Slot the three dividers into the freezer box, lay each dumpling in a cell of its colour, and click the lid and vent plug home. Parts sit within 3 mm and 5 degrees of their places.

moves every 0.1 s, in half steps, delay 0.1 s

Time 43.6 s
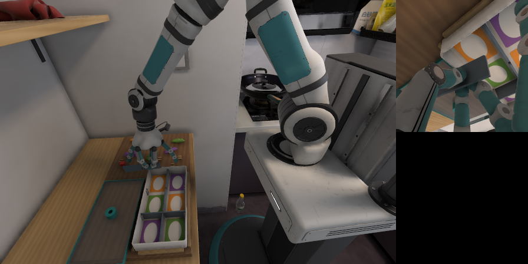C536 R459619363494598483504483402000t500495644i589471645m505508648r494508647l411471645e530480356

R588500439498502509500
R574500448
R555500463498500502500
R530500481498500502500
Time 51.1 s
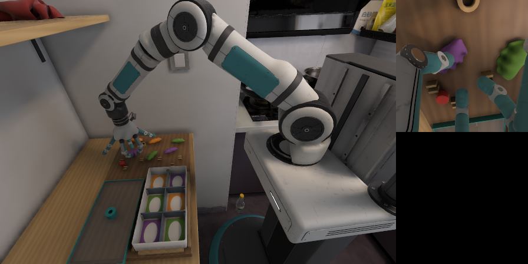C536 R423631403507600502550499413044t500470646i610465632m517524647r482524646l387463629e499511372

Rm501501500
hold
hold
hold
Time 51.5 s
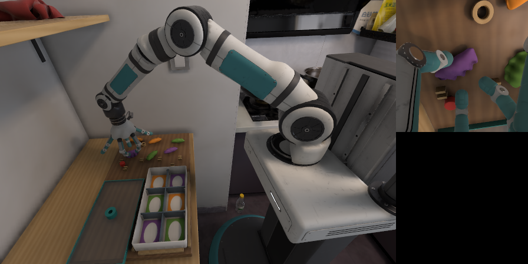C536 R422631404506600503550500414046t500469646i610465632m518525647r482525646l387463629e498512372

R502498500500498500500
R502498498
hold
hold
R502500500
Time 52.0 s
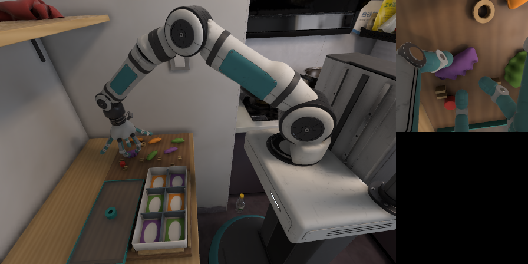C536 R422631403506600503551500414046t500469646i610465632m518525647r482525646l387463629e498512372

R502512500500502502500
R504522499t500501500i503499497m499499500r501499500
R504526499t500504500m497496500r503496500
R502524502t500504500
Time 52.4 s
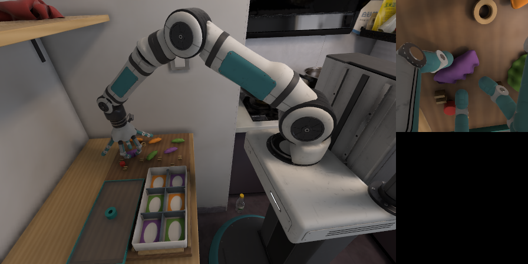C536 R422635403506600503550500414043t500470646i610465632m517524647r482523647l387463629e497514372

R502514500t500504500m497496500r503496500
R502504500t500504500m497496500r503496500
Rt500504500m497496500r500501500
Rt500504500m497496500
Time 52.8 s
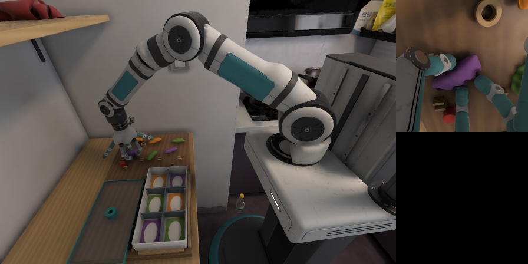C536 R422637403506600503551500414033t500475647i610465632m514519647r485521647l387463629e497515373

Rt500499500m497496500r499501500
Rm497495500
Rt500502499m499498499r501498499
Rt500507498i500500499m498497497r503496498l503501503
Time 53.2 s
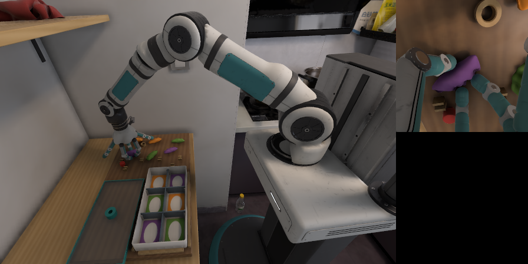C536 R422637403506600503550500414031t500475647i610465632m511515647r484522647l387463629e497515373

Rt500505499i498500502m499498498r502497499l505502505
Rl505502505
Ri499500501m498497498l504502504
Rt500504498i498501502m498496498r501498499l504501503
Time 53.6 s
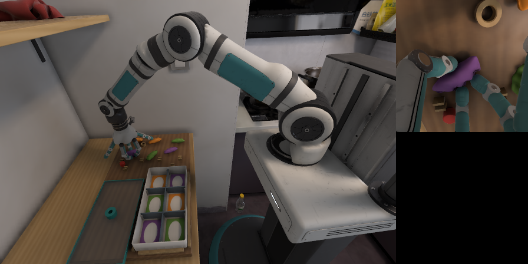C536 R422637403506600503550500414029t500477647i608465634m511516646r486520646l392465634e497515373

R504494499i497501502
R505474497502504500500t500504498r502498499l502501502
R512450491502512502500i498501501
R532438476500532502500i496501503r501498499
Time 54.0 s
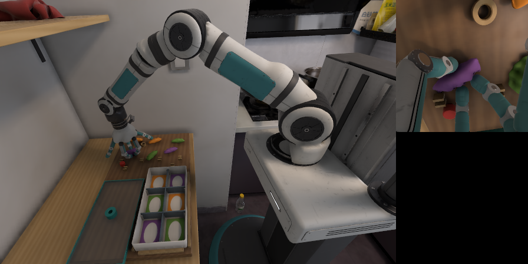C536 R423632403505600504547501412027t500478646i604466637m511516646r487519646l397467637e499511372

R551438464501552504500i494502504
R565452452501568504500m497496498r501498499
R571468445501578504500t500504499m497495498r502498499l501500501
R575484442501582504500t500505498i496501502l502500501
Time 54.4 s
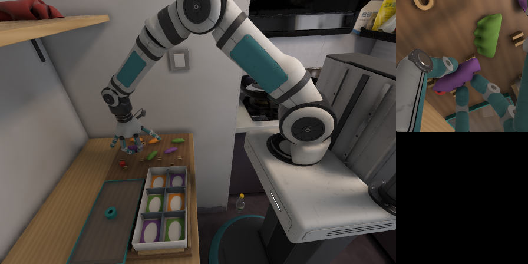C536 R436622393504600503502503400026t500479646i598468640m511516646r487519645l396467637e510496366

R577494443501582504500i495502503m497495497l503501502
R577498443501582504500i494502503m497494497r503497499l502501502
R575498444499582504500i494502503
R575498444499582504500l499499499
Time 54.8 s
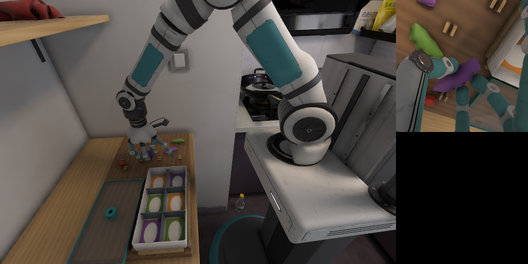C536 R450621383501600502451503413025t500479646i593470643m511515646r488519646l401468640e518488361

R577500443498582502500
R575504444498582502500l501500501
R572510447497580503500i499500501l502501501
R565518452497570503500
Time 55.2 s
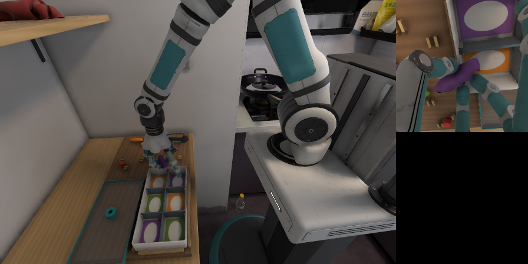C536 R468623369499600501407499463025t500479646i590471645m511515646r488518646l401468641e530480355

R555526461496558501500
R539534473498542500500m497496497l503501502
R524536486498524500500t500503499m497497498r501498499
R511522495498510500500t500501500m499499500r500499500l501500500
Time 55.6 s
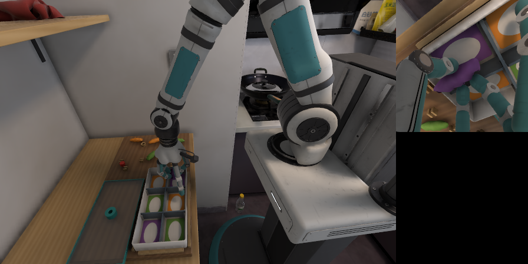C536 R476630363498600500400498494024t500479646i590471645m511515646r488518645l404469642e529480353

R504508499t500499500m501500500r500501500l498499499
R502500500500500500500m501500500
Rt500499500m501501500r499501500l499500499
Rt500499500m501501500r499501500
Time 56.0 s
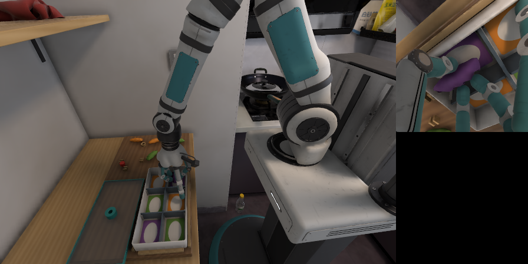C536 R476631362498600500400498496027t500478646i590471645m511516647r488519646l402468641e528480353

Rt500498500m502502500r498502500
R500498502i504499498m502503500l496499498
hold
Ri504499498m501501500
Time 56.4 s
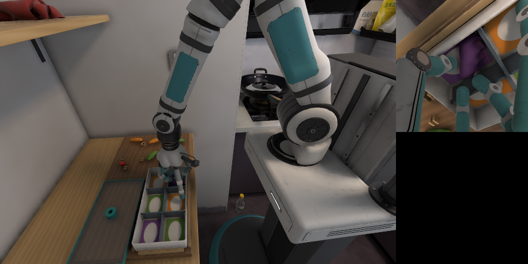C536 R476631362498600500400498495031t500476646i592470644m513518647r487520645l399468640e529480353

hold
Rr499502501l499499499
hold
Rl498499498
Rr498502501
hold
Rl497499498
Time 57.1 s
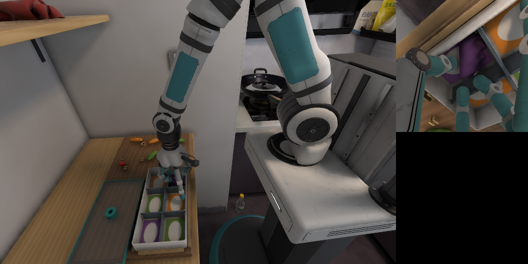C536 R476631362498600500400498495032t500476646i594470643m514518647r486520645l401468641e529480353

Rl497499498
R501500504r499503501
Rl497499498
hold
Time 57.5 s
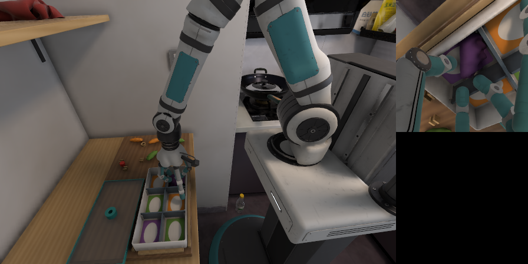C536 R476631363498600500400498495032t500476646i594470643m514518647r486520645l398467639e528480354

Rr498503501l499500499
hold
R500496500t500497500i503499498m502503500r496506502l498500498
R500492500t500495500i510497493m503505500r494508502l493498494
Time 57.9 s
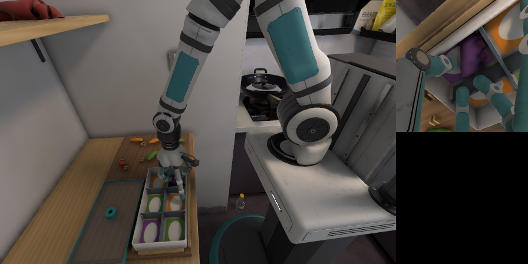C536 R476630363498600500400498495033t500475646i595469643m514519646r486521645l400468640e529480353

R501482506500504500500t500497500i511496492
R499470513500508500500t500497501i512496492m503504500r494509502l493498495
R493466532500522500500t500497501i508497494m502503500r497505501l495498496
R487474560500540500500i507498495r500499500l490496491
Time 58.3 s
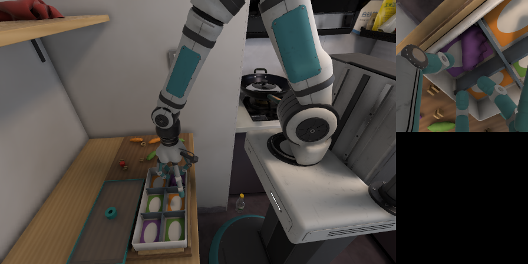C536 R475625366498600500400498503047t500471647i608465633m517524646r480529647l396466637e533478354

R482488582500556498500i504499496r502496499l492497493
R478502593500564498500l493498494
R477514596500568498500i502499498
R479520595500568500500i502499498r501499500
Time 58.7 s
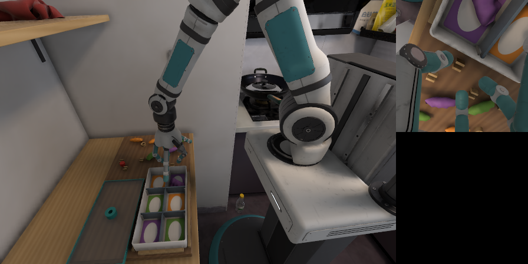C536 R471625384500600500412500547046t500469647i609465633m518525647r481526647l388464630e529482362

R479520595500566500500
R478520593500564500500i503499497
R482518582502558500500
R486514563502546500500
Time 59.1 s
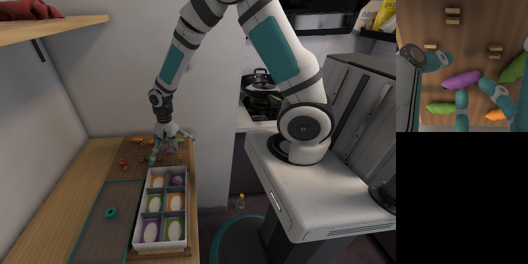C536 R466630404500600499443500582046t500469647i611464631m518525647r482525647l388464630e522488372

R492506539502528500500
R498502517500512500500
hold
hold
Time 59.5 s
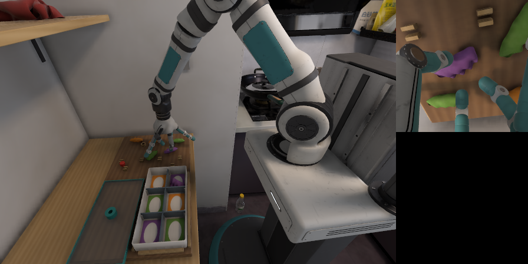C536 R464631409500600499454501589046t500469647i611464631m518525647r482525647l388464630e521491375

hold
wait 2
R503496497
hold
hold
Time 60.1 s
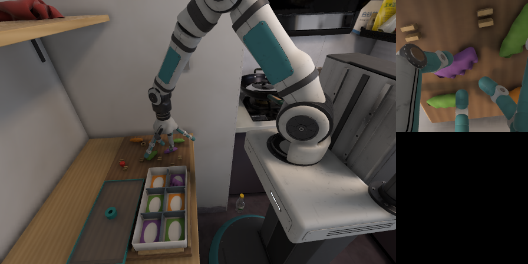C536 R465631409500600500454501589046t500469647i611464631m518525647r482525647l388464630e521490375

hold
R502512500502504502500
R504524499502506502500t500503500m499499500r501499500
R504530499t500506500m497496500r503496500
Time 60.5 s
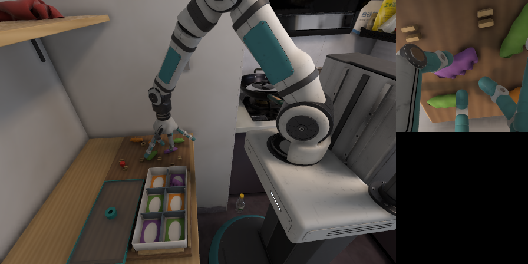C536 R464632409500600500454500589046t500469647i611464631m518525647r482525647l388464630e520491375

R502524500r503496500
R502514500t500506500m497496500r503496500
Rt500506500m497496500r503496500
Rt500506500m497496500r500499500
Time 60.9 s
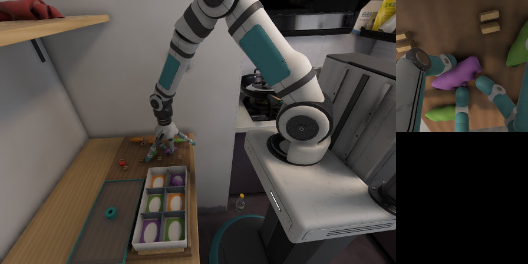C536 R465637409500600500456500590035t500476647i611464631m515521647r485521647l388464630e518493377

Rt500500499m497496500r500500499
Rm497496500
Rt500505498i501500499m499498499r502496499
Rt500510497i499500501m498497498r504494498l502501502
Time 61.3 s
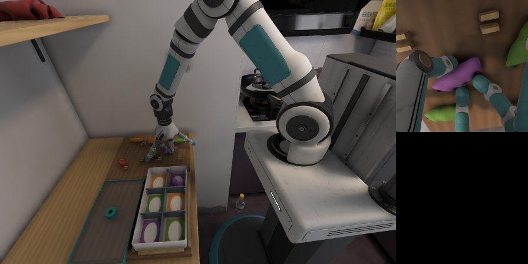C536 R465637409500600501456499590031t500477647i611464631m512517647r485521646l388464630e518493377

Ri496501503l505501504
Ri495502505m497495497r503494498l507502506
Ri494502505l506502505
Ri494502505r502494497l506502505
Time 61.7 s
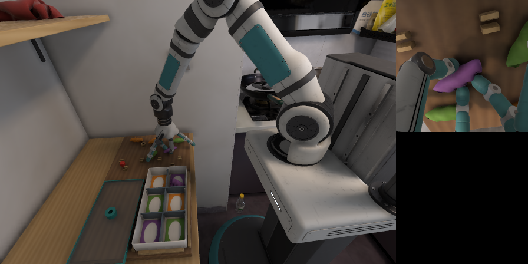C536 R465637409500600501456499590027t500481647i607465635m512517646r487520646l393465634e518493377

Ri494502505l506502505
R502496500l506502504
R503474495500498500500
R503452487500496500500
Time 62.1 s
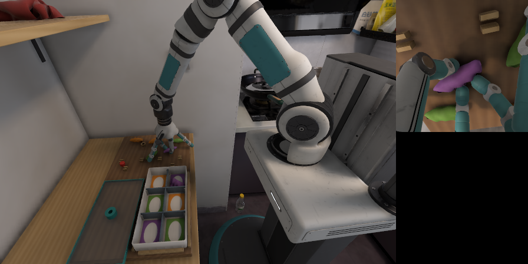C536 R465637408500600501456499590025t500481646i601467640m512517646r487519646l400468640e519492376

R500438465500488500500m499495498r502496499l504501502
R499440443500480502500l505502503
R498452420498472502500
R499468406498468502500r502496498l504501502
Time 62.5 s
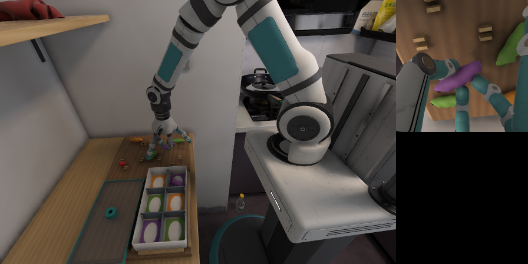C536 R464625400499600501446499584025t500481646i600467640m512517646r487519646l405469642e526484367

R497482398500464502500
R497492396500462502500
R499496396498462502500l503501501
R499498396498462502500
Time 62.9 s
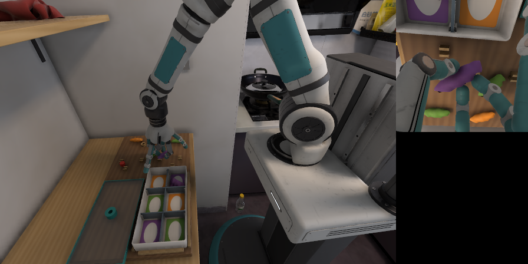C536 R464621378497600501426497567025t500481646i600467640m512516646r488519646l408470644e529481357

R498498394501462504500
R498498394501462504500
R496498394500462502500
R499500396500462502500
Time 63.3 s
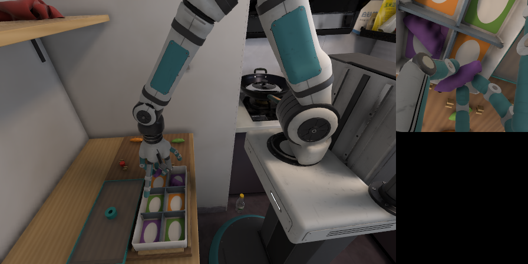C536 R463621355495600501410495543025t500482646i600467640m512516646r488519646l411471645e530479348

R499500396498462502500
R497500398499462504500
R496504404501466504500
R498510412500468502500
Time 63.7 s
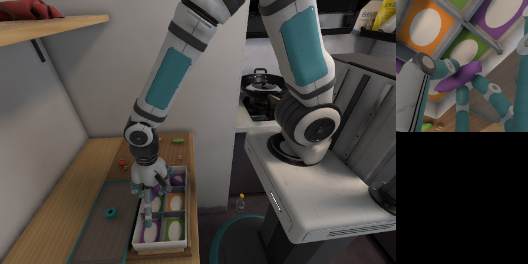C536 R462622333493600500402493517025t500482646i600467640m512516646r488519646l411471645e529480340

R499518424500472502500
R500526438500478502500
R499532459500484502500
R501534477498490500500t500503498m498497498r501496498
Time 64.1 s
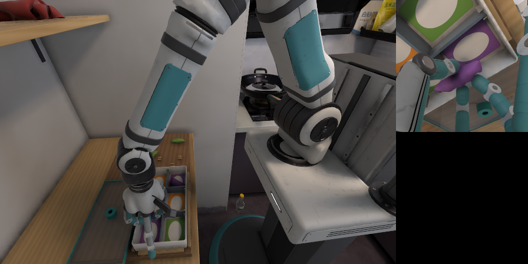C536 R461627317492600500400492498025t500482646i600467640m512516646r488519646l411471645e525483333

R503522493498496500500t500501499m499499499r500499499
R502506500t500499500m500501500r500501500
Rm501501500r500501500
Rr499501500
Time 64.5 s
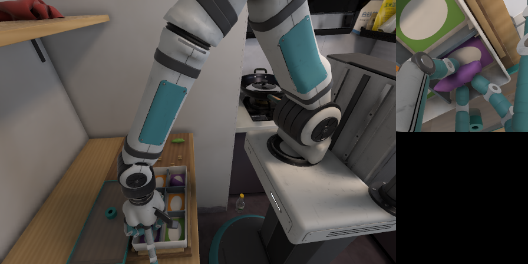C536 R461631315491600500401491495027t500480646i600467640m512517646r487519646l411471645e523485332

Rt500499500m501501500r499501500
Rt500497500m502502500r498503500
Rt500497500m502502500r497503500
Rr497504501
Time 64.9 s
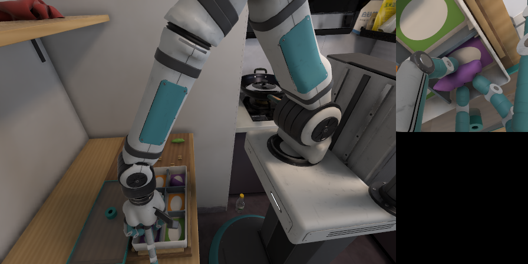C536 R461631315491600500401491495030t500478647i600467640m514519646r487520645l411471645e523484332

hold
Rr498504501
hold
hold
R500494502t500495500i504499497m502503500r495507502l493497497
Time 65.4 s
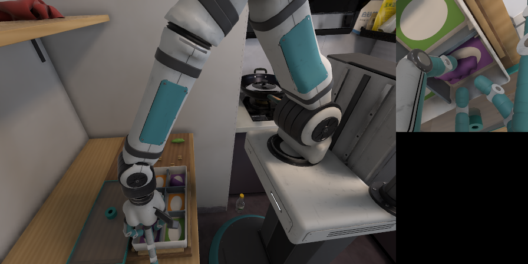C536 R462631315491600500401491495033t500477647i600467640m514520646r485521645l411471645e523484332

R501486504t500496500i507498495m501502500l489496494
R503470512500504500500t500495500m503504501r494510502l486495492
R503456524500510498500i506498495m502502501r495508502l483495487
R507454550498520498500t500497500i507498494m502503500r498503500l490497492
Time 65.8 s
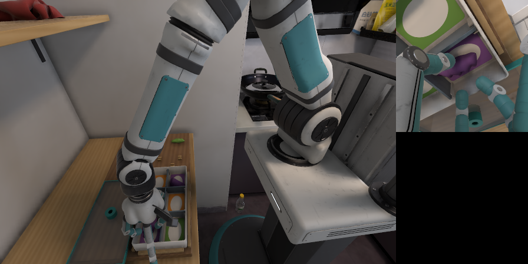C536 R461626316491600500400491497045t500472647i605466636m517523646r480529647l397466638e527482334

R510464578498530498500m501502500r501497500l494498494
R512480598498538498500r503495499l493498494
R512494604497542497500i502499498
R512504606497544497500r502497500l496499496
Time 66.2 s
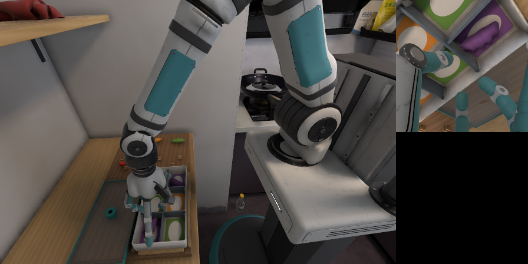C536 R463620333493600500402493520047t500469647i612464630m518525646r480527647l390465632e532479342

R512510608498544498500l497499497
R513512610500544498500i501500499
R513512610499544496500
R512510608499544496500
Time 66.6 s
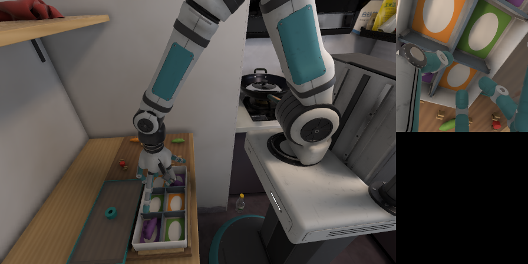C536 R465622356495600499414496551045t500469647i612464630m518525646r482525647l389464631e530479351

R512510608500544498500
R514512607500544498500i502499498
R512512608500544498500
R512510608500542498500
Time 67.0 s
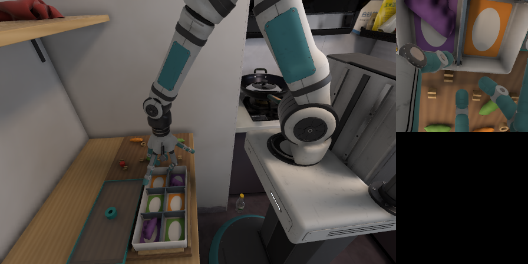C536 R468625379497600499435499576045t500469647i612464630m518525646r482525647l388464630e528482361

R512510608502542498500
R514512607502544498500
R514512606502544498500
R512512606502544498500
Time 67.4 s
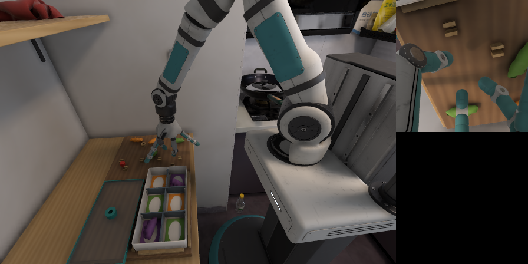C536 R470628402498600499463500593045t500469647i613463629m518525646r482525647l388464630e526486372

R512510604502542498500
R512510596502538498500
R512508577502532498500
R506504544502520500500
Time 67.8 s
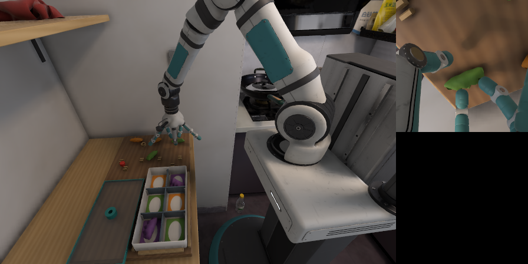C536 R472631423500600500491500600045t500469647i613463629m518525646r482525647l388464630e524492383

R503498514
hold
hold
hold
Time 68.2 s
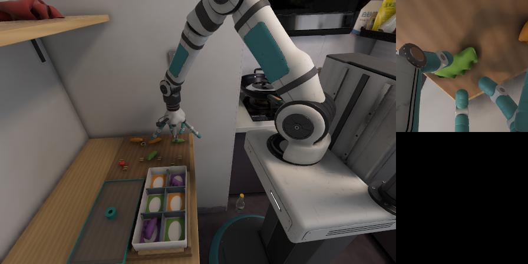C536 R473631427500600500497500600045t500469647i613463629m518525646r482525647l388464630e524492383

hold
R503512497500502500500
R503524497498504500500t500502500m499499500r501498500l499499499
R503530497498504500500t500505500m497496500r503495500
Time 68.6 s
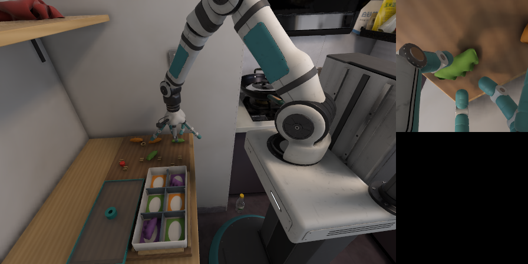C536 R473634426500600500499500600045t500470647i613463629m518525646r482525647l388464630e523493384

R502524500t500505500r503495500
R502514500t500505500m497496500r504495500
Rt500505500m497496500r504495500
Rt500505500m497496500r500500499
